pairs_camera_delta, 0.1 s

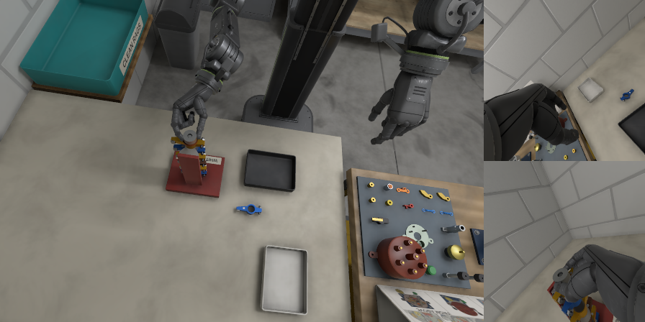R -112 -57 557, 12 99 6, -98 13 -17, 10, tips 13 26 103, 12 61 103, 5 37 56, -8 33 51, -18 33 46. L 256 -63 481, -11 39 91, 11 -91 40, 26, tips 12 -13 105, 13 -65 105, 5 -37 62, -9 -34 56, -18 -33 50. Base. Camera 748, 11 -39 -91

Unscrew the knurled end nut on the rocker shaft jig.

R: position x=-4 y=-1 z=-1 rotation rx=+1.3 ry=-4.8 rz=-11.3 grip=-10 thumb thumb_x=+7 thumb_y=+43 thumb_z=-31 index index_x=+12 index_y=-50 index_z=-35 middle middle_x=+0 middle_y=+0 middle_z=-2 ring ring_x=+0 ring_y=+0 ring_z=-2 little little_x=+0 little_y=+0 little_z=-1 | L: position x=-1 y=-1 z=+0 rotation rx=+0.1 ry=+0.1 rz=+0.0 thumb thumb_x=+0 thumb_y=+0 thumb_z=+0 index index_x=+0 index_y=+0 index_z=+0 middle middle_x=+0 middle_y=+0 middle_z=-1 ring ring_x=+0 ring_y=+0 ring_z=-1 little little_x=+0 little_y=+0 little_z=+0
